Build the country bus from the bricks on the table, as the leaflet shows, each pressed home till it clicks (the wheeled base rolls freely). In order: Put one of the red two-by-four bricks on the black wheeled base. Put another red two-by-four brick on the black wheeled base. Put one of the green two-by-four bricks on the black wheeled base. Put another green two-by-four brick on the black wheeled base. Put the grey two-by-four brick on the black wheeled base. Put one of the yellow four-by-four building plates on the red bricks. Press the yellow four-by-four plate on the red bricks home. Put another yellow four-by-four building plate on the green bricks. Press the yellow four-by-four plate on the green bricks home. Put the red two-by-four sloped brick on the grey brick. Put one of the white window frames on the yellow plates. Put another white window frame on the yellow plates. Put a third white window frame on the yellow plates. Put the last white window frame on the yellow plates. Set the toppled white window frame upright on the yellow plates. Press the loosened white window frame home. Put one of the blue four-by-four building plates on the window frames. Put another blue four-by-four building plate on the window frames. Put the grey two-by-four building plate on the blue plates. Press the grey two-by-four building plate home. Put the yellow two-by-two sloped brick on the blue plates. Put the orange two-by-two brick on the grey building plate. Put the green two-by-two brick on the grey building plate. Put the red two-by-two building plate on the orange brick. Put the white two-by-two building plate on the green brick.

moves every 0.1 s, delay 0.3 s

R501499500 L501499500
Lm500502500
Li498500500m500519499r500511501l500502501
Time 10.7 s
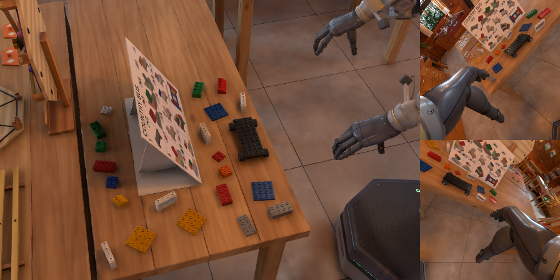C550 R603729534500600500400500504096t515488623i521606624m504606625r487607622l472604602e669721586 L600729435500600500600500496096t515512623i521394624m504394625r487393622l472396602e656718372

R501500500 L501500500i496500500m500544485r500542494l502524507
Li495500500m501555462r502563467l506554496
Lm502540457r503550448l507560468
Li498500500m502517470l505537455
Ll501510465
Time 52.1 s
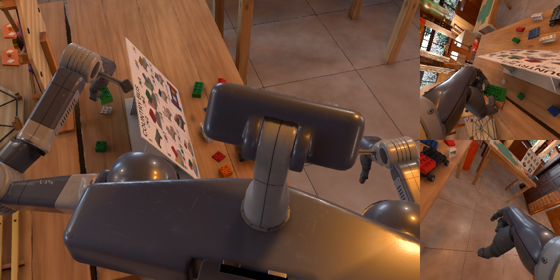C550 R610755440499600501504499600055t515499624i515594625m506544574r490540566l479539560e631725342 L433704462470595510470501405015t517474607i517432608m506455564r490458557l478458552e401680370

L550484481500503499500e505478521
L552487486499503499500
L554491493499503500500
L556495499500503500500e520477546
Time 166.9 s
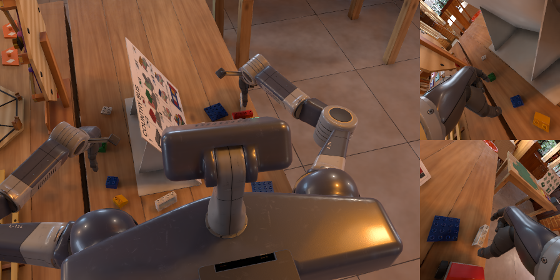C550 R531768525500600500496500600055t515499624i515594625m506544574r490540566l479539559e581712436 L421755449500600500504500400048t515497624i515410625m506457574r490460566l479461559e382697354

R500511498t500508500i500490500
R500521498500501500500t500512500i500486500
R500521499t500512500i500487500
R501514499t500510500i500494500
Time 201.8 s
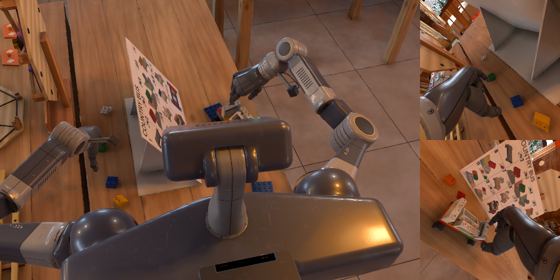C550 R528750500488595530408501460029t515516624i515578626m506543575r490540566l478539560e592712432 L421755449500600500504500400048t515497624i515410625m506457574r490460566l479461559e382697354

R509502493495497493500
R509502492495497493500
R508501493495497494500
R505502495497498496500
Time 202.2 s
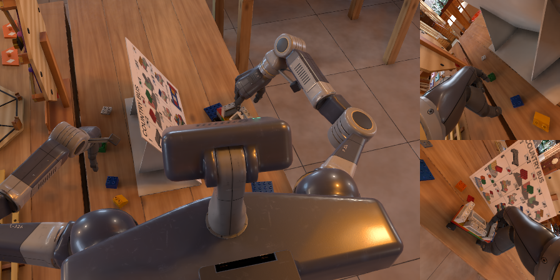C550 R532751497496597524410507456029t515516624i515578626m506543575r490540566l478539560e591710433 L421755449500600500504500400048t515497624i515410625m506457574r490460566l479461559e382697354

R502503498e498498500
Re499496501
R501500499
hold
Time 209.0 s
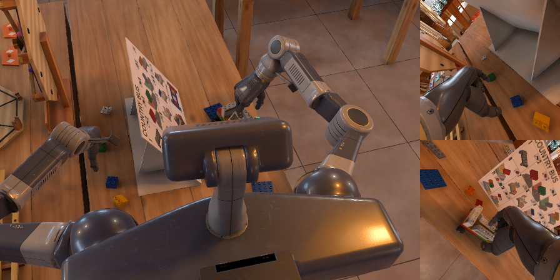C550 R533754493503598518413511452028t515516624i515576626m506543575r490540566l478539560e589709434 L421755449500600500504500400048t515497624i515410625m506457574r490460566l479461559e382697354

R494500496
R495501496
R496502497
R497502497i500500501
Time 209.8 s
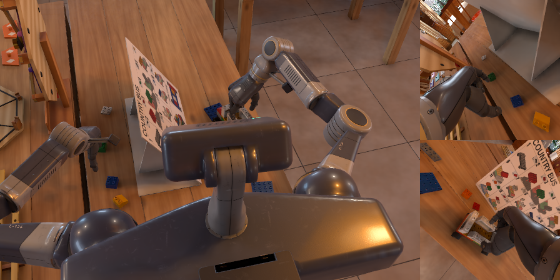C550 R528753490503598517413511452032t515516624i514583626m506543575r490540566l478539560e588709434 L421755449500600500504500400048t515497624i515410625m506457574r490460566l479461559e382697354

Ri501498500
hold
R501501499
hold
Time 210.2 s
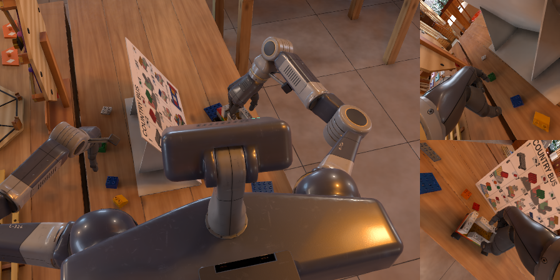C550 R528753490503598517413511452030t515516624i515579626m506543575r490540566l478539560e588709434 L421755449500600500504500400048t515497624i515410625m506457574r490460566l479461559e382697354

Ri500498500
R501500500
hold
R501499499
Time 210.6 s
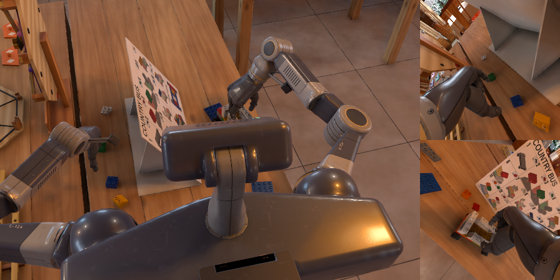C550 R528753490503598517413511452030t515516624i515578626m506543575r490540566l478539560e588709434 L421755449500600500504500400048t515497624i515410625m506457574r490460566l479461559e382697354

hold
R500498499
R500496499i500501500
R500495499
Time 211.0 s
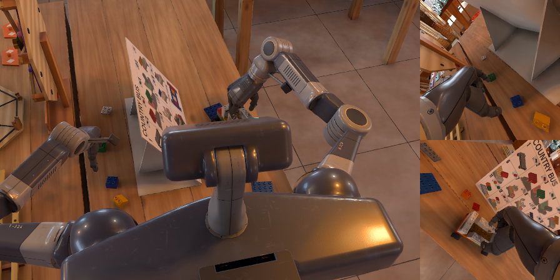C550 R528753490504598517413512452029t515516624i515576625m506543575r490540566l478539560e588709434 L421755449500600500504500400048t515497624i515410625m506457574r490460566l479461559e382697354

R500494499
hold
R500498498
hold
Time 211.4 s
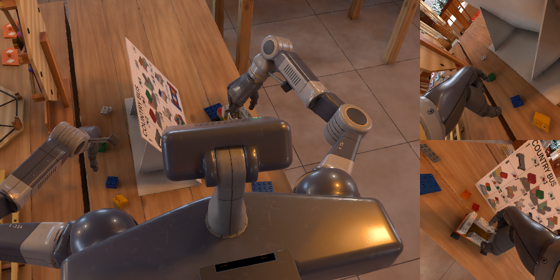C550 R528752490504598518413512452029t515516624i515577625m506543575r490540566l478539560e588709434 L421755449500600500504500400048t515497624i515410625m506457574r490460566l479461559e382697354

hold
hold
R498500498499501501500t500505500i500495500
R495501496497501502500e497499501
R494502496497500503500t500505500i500495500
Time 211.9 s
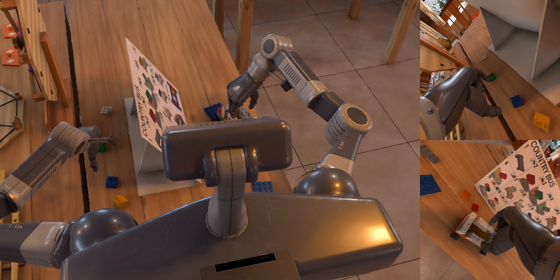C550 R527751490504598518413512452029t515516624i515577625m506543575r490540566l478539560e588708434 L421755449500600500504500400048t515497624i515410625m506457574r490460566l479461559e382697354

R495502496497500503500t500504500i500495500
R495502495496500503500t500501500i500499500
R494501495496501503500t501506499i501493499m500500499l501500499
R494502496497501503500t500502500i500498500m500501500
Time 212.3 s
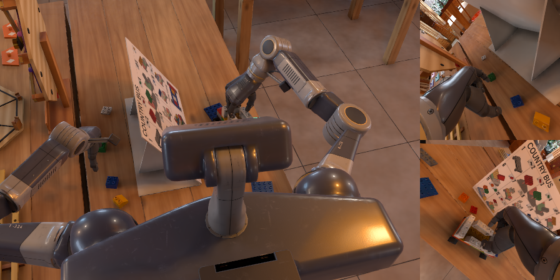C550 R525752489501599514412507452022t515521624i515572626m506543575r490540566l478539560e588708435 L421755449500600500504500400048t515497624i515410625m506457574r490460566l479461559e382697354

R495502496497500502500t500507499i500492499m500500499l500500499
R497501497t500499500i499502500m500500501l500500501
R499500498500500501500t500499500l500500501
hold
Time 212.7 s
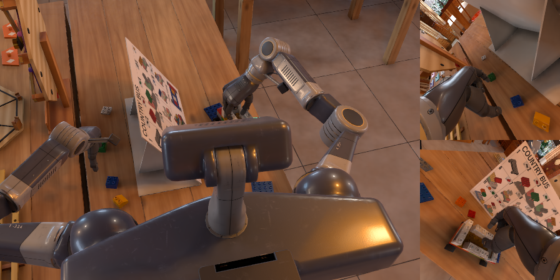C550 R523753487497600509412501453015t515525624i516567625m506543574r490540566l479539559e586710435 L421755449500600500504500400048t515497624i515410625m506457574r490460566l479461559e382697354

hold
R502505499t500503500i500497500m500500499
R502511499t500504500i500496500
R502510499t500504500i500496500
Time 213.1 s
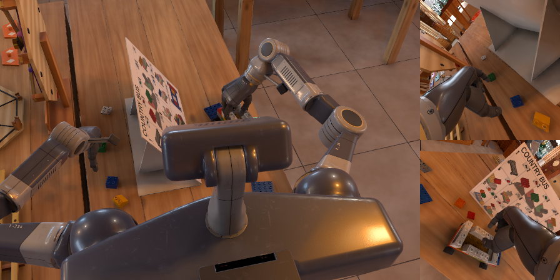C550 R522753487496600508412500453016t515525624i515569625m506543575r490540566l479539560e586711435 L421755449500600500504500400048t515497624i515410625m506457574r490460566l479461559e382697354

R501506499t500503500i500496500
Rt500503500i500496500
Rt500503500i501496500
Rt500503500i501495500
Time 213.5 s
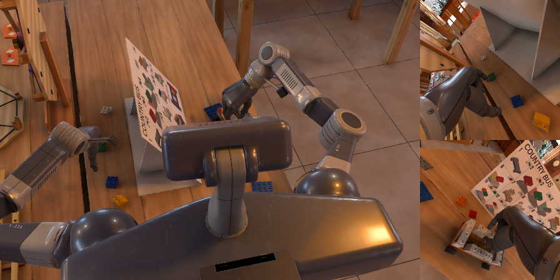C550 R522757487495600508412500453010t515529624i515565625m506543574r490540566l479539560e586713434 L421755449500600500504500400048t515497624i515410625m506457574r490460566l479461559e382697354

Rt499503500i500496500
Rt500499500i500499500
Rt501506498i501493498m500500499l500500499
R501498499t502514496i502486495m500500497r500500497l501500497
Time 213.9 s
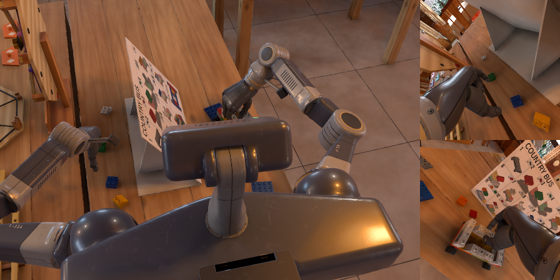C550 R522757487496600508412500453005t515532624i516561626m506543574r490540566l479539560e586713434 L421755449500600500504500400048t515497624i515410625m506457574r490460566l479461559e382697354

Rt502520493i503482492
R500497500i503483493m500500497r500500497l501501497
R498497501t502519493i503482493m500500497r500500497l501500497
R498498502m500500497l500500498
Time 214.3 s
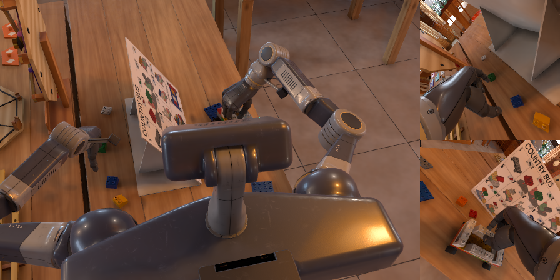C550 R522757487496600508412500453003t515533624i516558625m506543572r490540563l479539557e586713434 L421755449500600500504500400048t515497624i515410625m506457574r490460566l479461559e382697354

R499499501m500500497r500500497l500500498
hold
R500500499m500500497r500501497l500501498
hold
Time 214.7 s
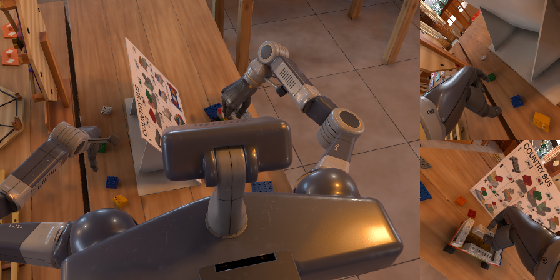C550 R522756488496600508412500453002t515534624i516559625m507544568r490540561l479539555e585712435 L421755449500600500504500400048t515497624i515410625m506457574r490460566l479461559e382697354

Rm500500497l500501498
hold
Rm500501498r500501499l500501499
hold
R500499498
Rr499501499l500501499
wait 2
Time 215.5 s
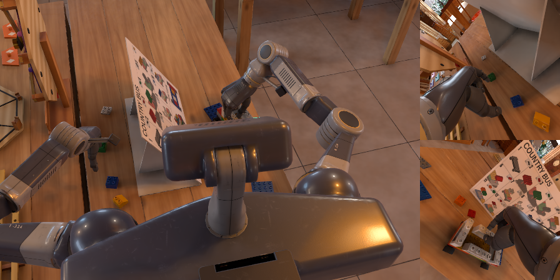C550 R521757488496600508412500453003t515534624i516559625m507545563r490541557l478541551e585712435 L421755449500600500504500400048t515497624i515410625m506457574r490460566l479461559e382697354

R501501499499500501500
R500502499499500502500
hold
R500500499
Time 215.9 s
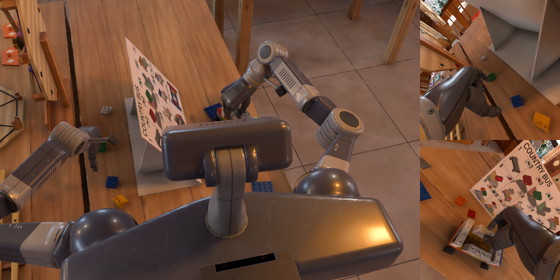C550 R521756488495600508412500453003t515534624i516559625m507545563r490542556l478542551e585712435 L421755449500600500504500400048t515497624i515410625m506457574r490460566l479461559e382697354

R501500499
R501501499
R501502499
R501503499
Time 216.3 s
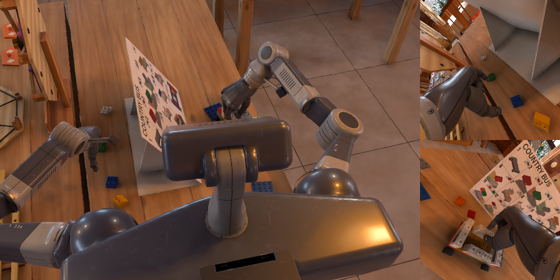C550 R521757488494600507412498453003t515534624i516559625m507545563r490542556l478542551e584713435 L421755449500600500504500400048t515497624i515410625m506457574r490460566l479461559e382697354

R501504499
R501506500
R501507500
R501507499
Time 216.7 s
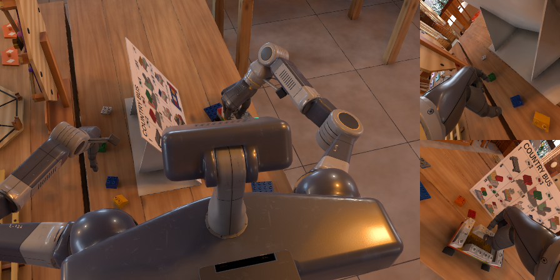C550 R521758488494600507412498453003t515534623i516559625m507545563r490542556l478542551e584714435 L421755449500600500504500400048t515497624i515410625m506457574r490460566l479461559e382697354

R501506499
R501505499499500500500
R501502499
R501500499
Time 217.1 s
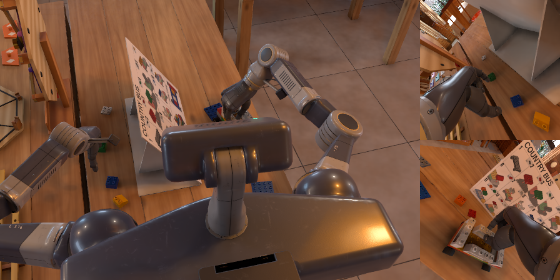C550 R521759488494600507412498453002t515534623i516559625m507545563r490542556l478542551e584714435 L421755449500600500504500400048t515497624i515410625m506457574r490460566l479461559e382697354

R501500499
hold
hold
R501503499t502521492i504477490r500501500
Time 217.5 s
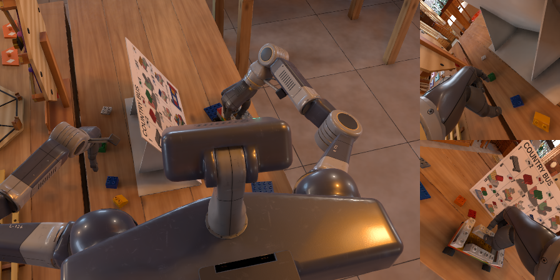C550 R521759488493600506412497453003t515534623i516559625m507545563r490542556l478542551e584714435 L421755449500600500504500400048t515497624i515410625m506457574r490460566l479461559e383697354

R501506499t502522491i505476489
R501508499
R501509499
Re499499501
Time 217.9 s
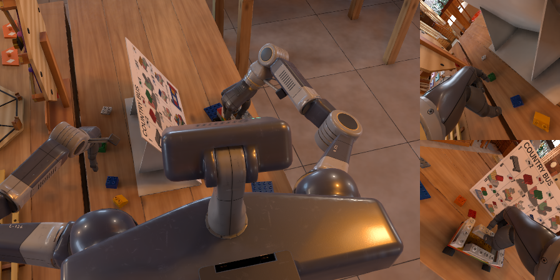C550 R521759488493600506412497453002t516535623i518559625m507545563r490542556l478542551e584714435 L421755449500600500504500400048t515497624i515410625m506457574r490460566l479461559e382697354

hold
R500499500t503521492i504481491
R500491498i503485493
R501491496
